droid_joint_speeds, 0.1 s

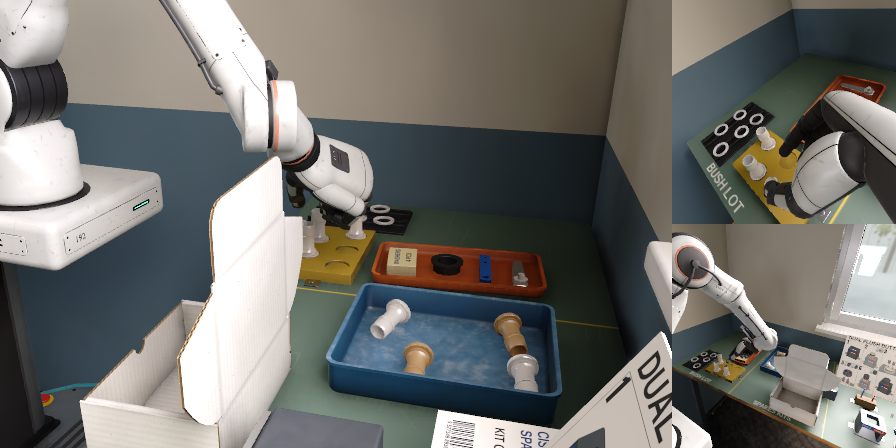R joints 10 26 116 42 71 -88, 510 137 124, -47 53 -70, 83 55 -14, 23, tips 21 35 177, 21 98 178, 9 62 104, -14 57 94, -31 56 84. Torso joints 449. Base. Camera 866 -813 478, -30 88 -36, 95 33 0

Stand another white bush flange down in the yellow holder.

[-0.14, 0.07, -0.55, -0.82, -0.39, 1.19, 0.83, 0.000, 0.000, 0.000, 0.000, 0.000, 0.000, 0.000, 0.000, 0.000, 0.000, 0.000, 0.000, 0.000, 0.000, 0.000, 0.001, 0.000, 0.000, 0.00]
